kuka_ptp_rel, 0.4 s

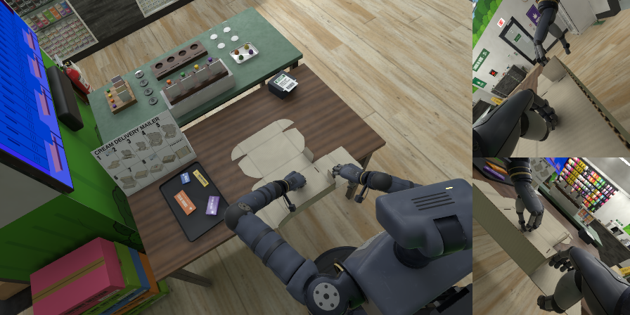R joints -11 34 -24 130 5 -59 27, 406 -166 849, 17 5 -98, 95 25 18, 63, tips 15 8 124, 21 84 125, 4 87 125, -13 86 122, -28 88 109. L joints 88 17 -140 83 36 14 40, 501 -4 816, 12 -18 -98, -4 98 -19, 0, tips 12 -45 122, 21 -53 124, 4 -55 125, -12 -56 122, -28 -59 109. Torso joints 749. Base. Camera 67 301 2111, 50 -9 -86, -49 -85 -19

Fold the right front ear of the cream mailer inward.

R: PTP_REL {A1 2.26, A2 -8.88, A3 -4.96, A4 -0.66, A5 -9.24, A6 -6.49, A7 1.05}
R: GRIP(56.6)
R: SET_thumb({thumb_x 0.3, thumb_y 6.7, thumb_z 0.0})
R: SET_index({index_x 0.5, index_y -5.0, index_z 0.1})
R: SET_middle({middle_x 0.0, middle_y -5.6, middle_z 0.0})
R: SET_ring({ring_x 0.0, ring_y -5.8, ring_z 0.0})
R: SET_little({little_x -0.1, little_y -5.4, little_z -0.5})
L: GRIP(0.7)
L: SET_thumb({thumb_x 0.0, thumb_y 3.1, thumb_z 0.3})
L: SET_middle({middle_x 0.0, middle_y -1.7, middle_z 0.3})
